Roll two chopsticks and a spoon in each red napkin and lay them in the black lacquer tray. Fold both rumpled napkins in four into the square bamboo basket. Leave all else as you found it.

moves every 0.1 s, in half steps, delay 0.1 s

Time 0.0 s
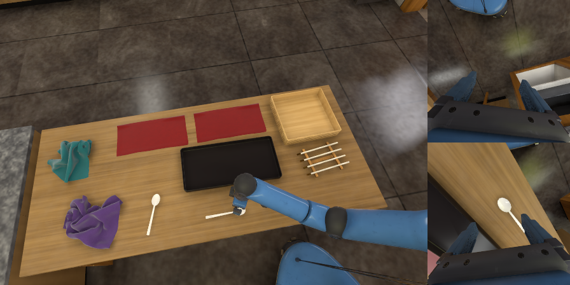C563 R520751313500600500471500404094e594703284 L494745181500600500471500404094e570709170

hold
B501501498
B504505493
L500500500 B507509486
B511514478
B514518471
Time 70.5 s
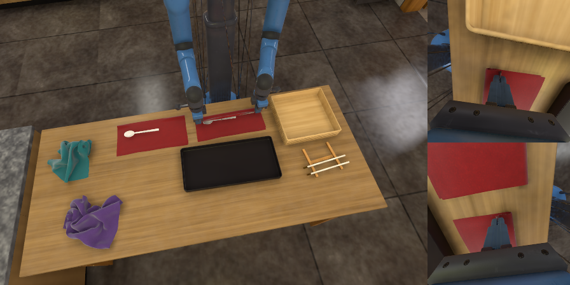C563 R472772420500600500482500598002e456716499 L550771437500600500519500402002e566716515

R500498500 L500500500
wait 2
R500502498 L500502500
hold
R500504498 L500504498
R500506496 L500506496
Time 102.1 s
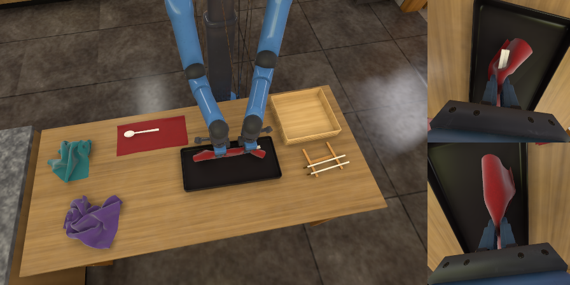C563 R498758369500600500484500599013e473705444 L531758375500600501517501401013e550696452

hold
hold
hold
hold
hold
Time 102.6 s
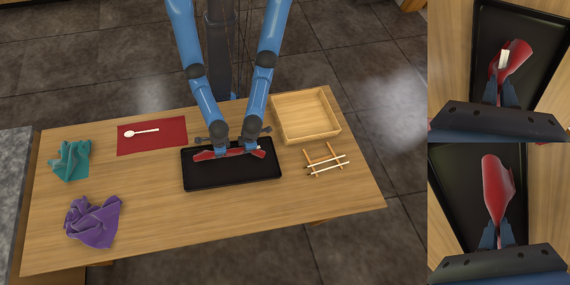C563 R498758369500600500484500599013e473705444 L531758375500600501517501401013e550696452

hold
hold
hold
hold
hold
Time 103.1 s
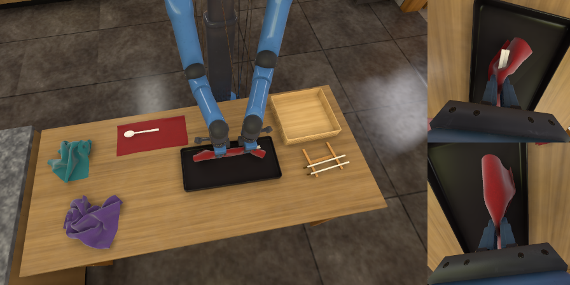C563 R498758369500600500484500599013e473705444 L531758375500600501517501401013e550696452

hold
hold
hold
hold
hold
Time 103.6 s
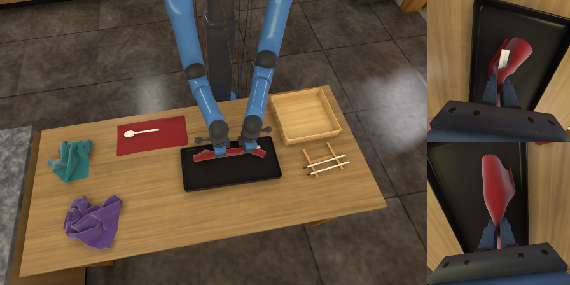C563 R498758369500600500484500599013e473705444 L531758375500600501517501401013e550696452

L498498500
Re500510500 Le500510500
R500498500e500518498 Le500520500
Re502526498 L500496500e500526500
Re502528496 L500496500e500530500
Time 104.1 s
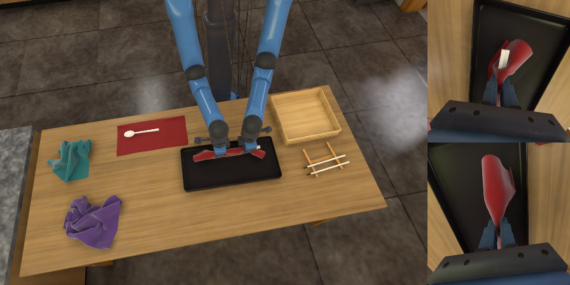C563 R498758369500600500484500599013e473708444 L531758374500600500517500401013e550700452

Re502532496 Le500534498
Re502534494 Le500536498
Re502534494 Le498536496
Re504534492 Le498534496
Re504532492 Le498532496
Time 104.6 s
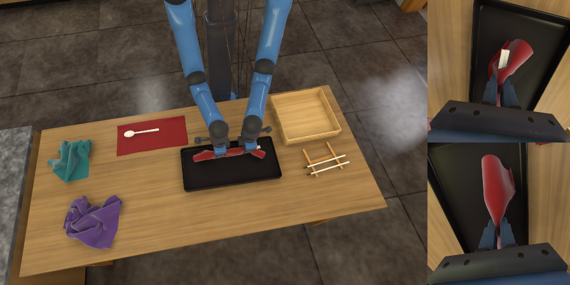C563 R498758369500600500484500599013e473717443 L531758374500600500517500401013e550710451

Re502528494 Le498528496
Re502522494 Le498522496
R500502500e502516496 L500500500e498516496
Re502510498 Le500510498
hold
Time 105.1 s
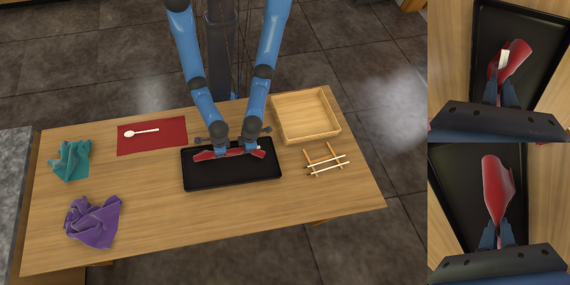C563 R498758369500600500484500599013e474723441 L531758374500600501516501401013e550715450

L498500502
hold
hold
hold
hold
R504502496 L502502496
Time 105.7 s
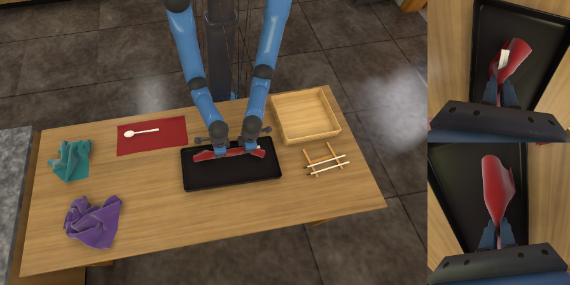C563 R498758369500600500484500599013e474723441 L531758375500600501517501401013e550715450

R508504488 L506504488
R512508478 L510508478
R514512470 L512512470
R516514466 L514514464
R516514466 L514514464
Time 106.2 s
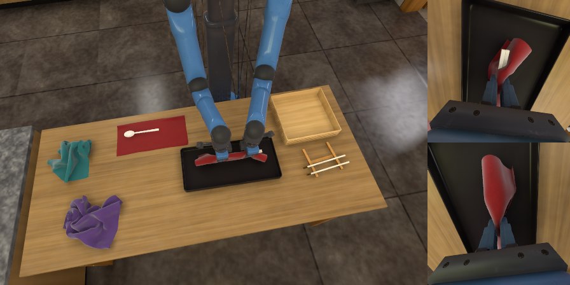C563 R501761364500600500484500599013e475720438 L533761369500600501517501401014e550712447

R514514472498500500500 L510514472498502500500
R510514482 L506514482
R504516496 L500516496
R498516508 L494516506
R494518514 L490518514
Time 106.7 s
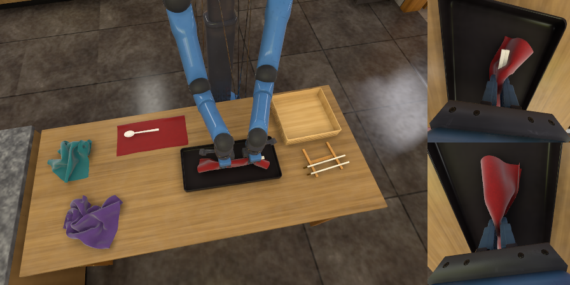C563 R503766359500600500484500599013e477717434 L535766364500600500516500401014e551708443

R492518516 L490518516
R492516518 L488516518
R492514518 L488514518
R492512520 L490512518
R492508520 L490510520
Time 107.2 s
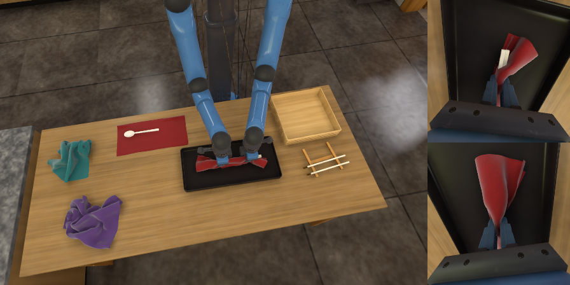C563 R500770363500600500484500599013e475721439 L533770369500600500516500401013e550712447

R492506520 L488506520
R492506520 L488506520
R492506520 L490506520
R492506520 L490506520
R492506520 L490506520
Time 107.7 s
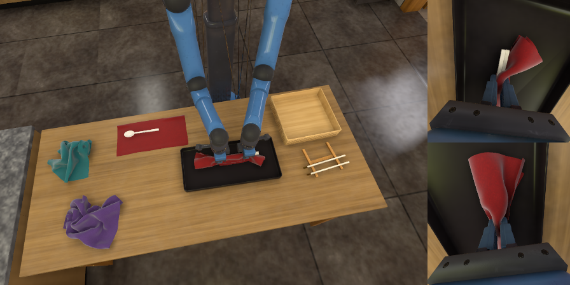C563 R498772368500600499484501599013e473724444 L530772374500600500516500401013e550716451

R494504520 L490504520
R494502518 L492502518
R496504516 L492502516
R498502512 L494502510
R498502510 L496502508500500500507
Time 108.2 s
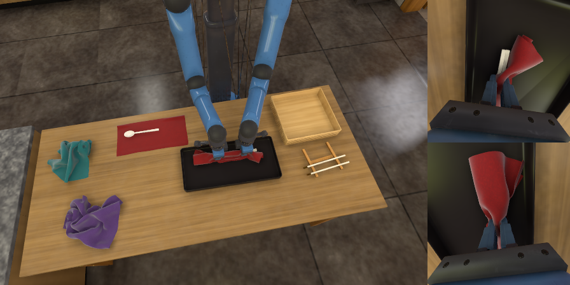C563 R496773372500600499484501599013e471727447 L529773378500600500516500401015e550719455

hold
hold
hold
L498500500
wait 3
R502500502502500500526 L498500500500500500525
hold
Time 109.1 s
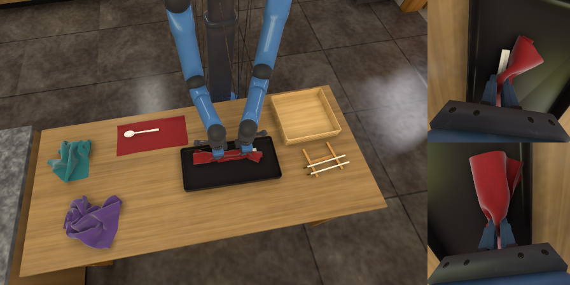C563 R496773373500600499484500599013e471727448 L528773378500600500516500401015e550719455

hold
hold
R498500502
hold
hold
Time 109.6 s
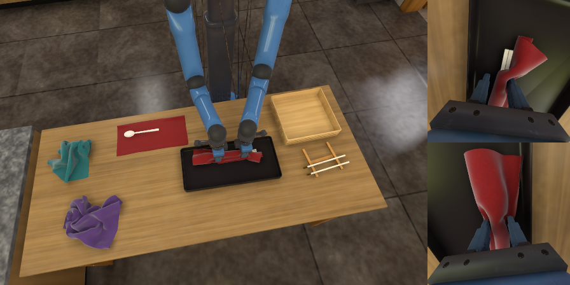C563 R496773373500600500484500599039e471727448 L528773378500600500516500401040e550719455

hold
hold
R500494500 L500494500
R500486500 L500486502
R500474500 L500474502
R498466500498500500500 L502466500
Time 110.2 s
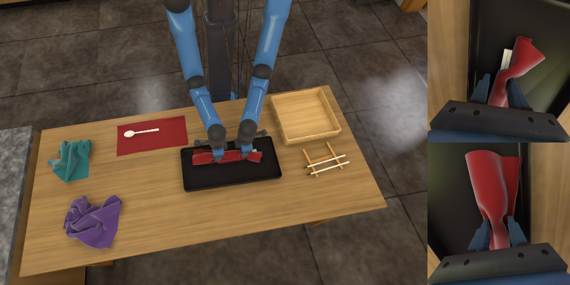C563 R496772373500600500484500599039e471727448 L528772378500600500516500401040e550719455

R492466502 L504466500
R484472502496500500500 L508470504
R472480502494500498500 L514478506
R464486504492500498500 L520484506
R462488504490500498500 L522486506
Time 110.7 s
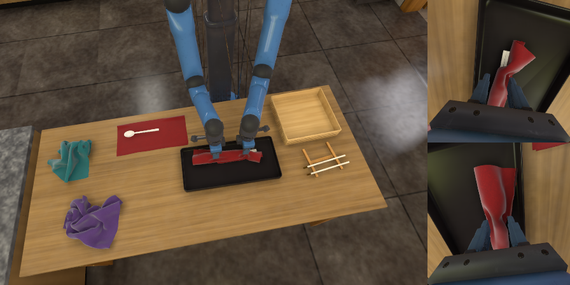C563 R492764373501600496484504599039e469728450 L531763379500600500516500401040e551719456

R462490504490500498500 L522486506
R462490504490500500500 L520488506
R464492504492500500500 L520490506
R472494502494500500500 L516492504
R484496502496500500500 L510494502
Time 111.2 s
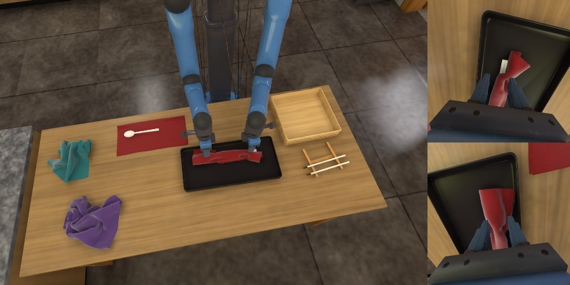C563 R482761374502599488484512598039e465730454 L536760381500600500516500401040e553720457

R492498500
hold
hold
hold
R498498502498500500497 L512498500500500500519
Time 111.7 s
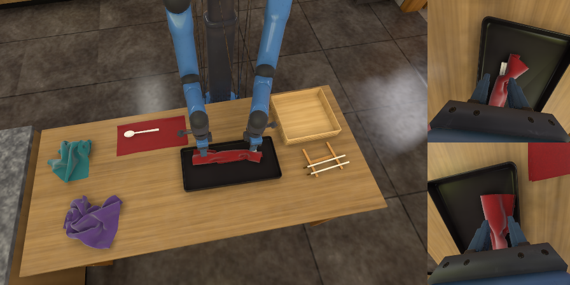C563 R480761374502599486484514598039e464731456 L537760381500600500516500401040e553721457

R496496502 L528496500
R492496504496500498500 L548494498500498500500
R490494504494500498500 L564492495500496500500
R488494504494500498497 L574492493
R488492504494498500500 L580492495500496500500
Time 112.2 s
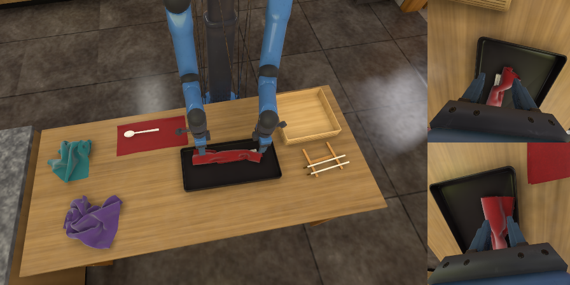C563 R478760375503598482484518597033e463732458 L551758380500600500518500402059e559721457

R486494504494498500497 L580492495
R486494504494498498500 L580492495500496500500
R486494504494500498500 L580490495500496498500
R486492504492500500500 L580490495500496498500
R486492506492498500500 L580492493
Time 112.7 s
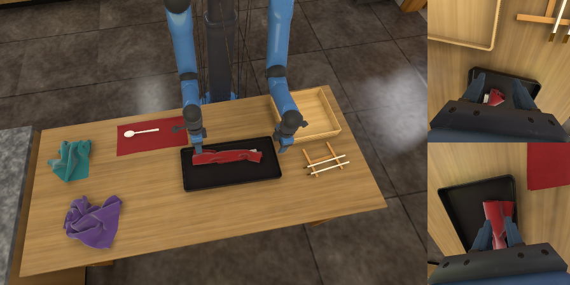C563 R474758376504597476483524595030e461733462 L573756378500600500522500402059e568720455

R486492506494498498500 L580494493500496500500
R488494506494500498497 L580494491500496500500
R488494506492500500500 L580498489500496500500
R486494506490500500500 L578502485500496498500
R486492506490500498500 L578504483500496498500
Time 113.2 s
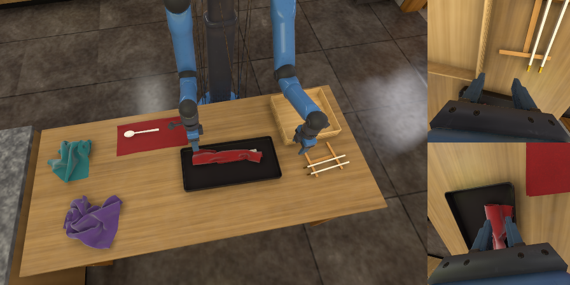C563 R471756377506595470482531594030e460734466 L593755376499600500525500403059e576717452

R488492508490500498500 L578504483500496500500
R488492506490500498500 L578504483500496500500
R488494508490500498500 L574504485500496498500
R488494506490500498500 L568504487498496498500
R492496506 L552502489
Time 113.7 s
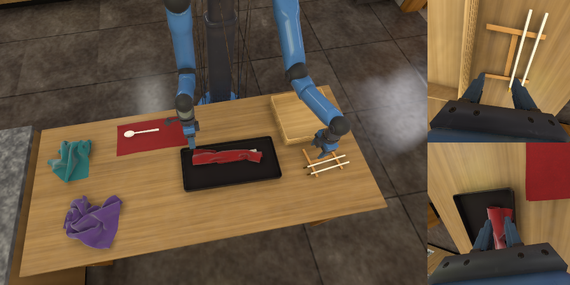C563 R467754379508592461483540590027e459736473 L614757371500600501528501404059e586709446

R494496502496500500500 L534500492500498500500
L516500496
hold
hold
R500500502
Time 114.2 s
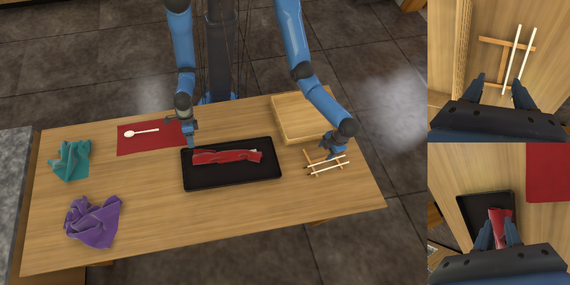C563 R466754379508591459483542589027e459736475 L621757370500600501529501404059e590705443

L500500502
R500500502
R500500502
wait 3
R500498500
Re500512496 Le500512502
Re500522490 L500498500e500522500
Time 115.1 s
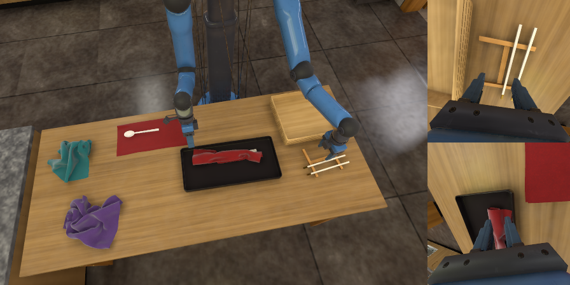C563 R466754380508591459483542589027e459736476 L621757370500600501529501404059e590705444

R500498500e500528486 Le500526498
Re500528484 Le502528496
Re500532480 L500498500e502532496
Re500534478 Le502532496
Re500534478 Le502532494
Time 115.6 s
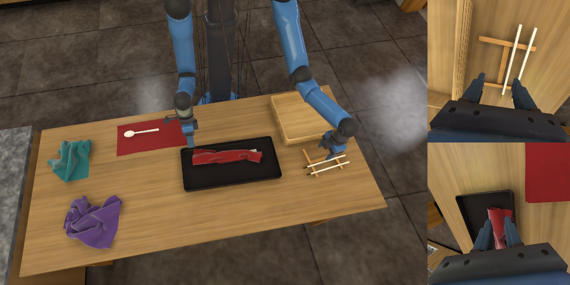C563 R466754380508591459483542589027e459745470 L621757370500600500529500404059e591714443

Re500532476 Le504530494
Re500530478 L500500500500500500500e502528494
R500500500e500526480 Le502524496
Re500520486 Le502518496
Re500514490 Le502512496
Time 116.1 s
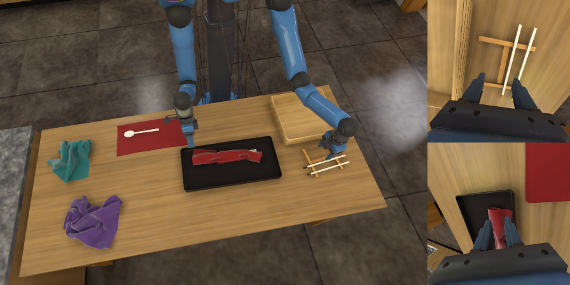C563 R466754380508591459483542589027e459753465 L621757370500600500529500404059e591721441

hold
hold
L500502500
L506506498
L514510492
